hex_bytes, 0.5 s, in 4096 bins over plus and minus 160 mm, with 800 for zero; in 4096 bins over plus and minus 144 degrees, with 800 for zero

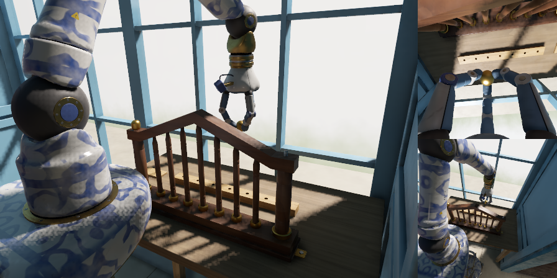R 76 222 718, 0 100 0, -36 -1 93, 19, tips 0 -19 145, 15 9 145, -15 8 145. Base. Camera 473, -1 34 94, 100 4 0

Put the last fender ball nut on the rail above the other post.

7DD1B06A5801800567F7D800800800800800800800800800800800800
